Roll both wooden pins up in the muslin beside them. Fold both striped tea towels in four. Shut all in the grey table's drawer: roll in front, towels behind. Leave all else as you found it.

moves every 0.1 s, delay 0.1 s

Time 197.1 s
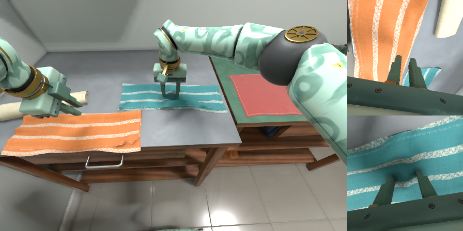C552 R498598354500600501400500504044e552531307 L428581319509595531493469595016e370537255 E497552

hold
R501502499500500499497
hold
R500502499500500500497
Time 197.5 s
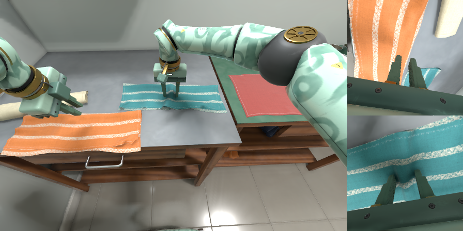C552 R498598354500600500400500504039e551531306 L428581319509595531493469595016e370537255 E497552

hold
R501502499500500500497
hold
R501502500500500500497
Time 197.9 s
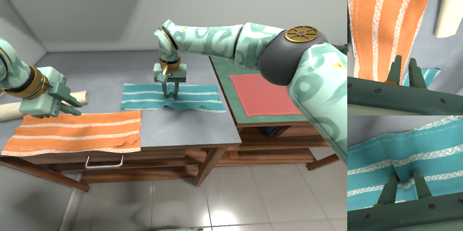C552 R498598354500600501400500504033e552531307 L428580319509595531493469595016e370537255 E497552

hold
R500502499500500499497
hold
R500502499499499500497
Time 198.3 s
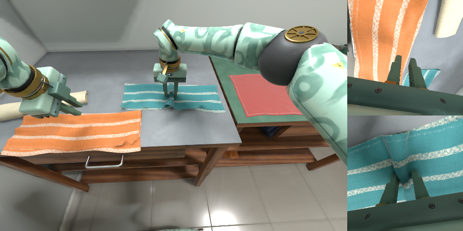C552 R498598354500600501400500504027e551531307 L428580319509595531493469595016e370537255 E497552

hold
R501502500500500500497
hold
R501502499500500500497
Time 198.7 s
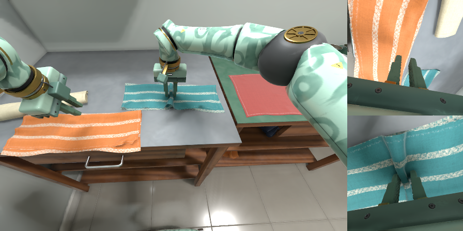C552 R498598354500600500400500503022e551531307 L428580319509595531493469595016e370537255 E497552

hold
R500502499500500500497
hold
R500502500500500499497
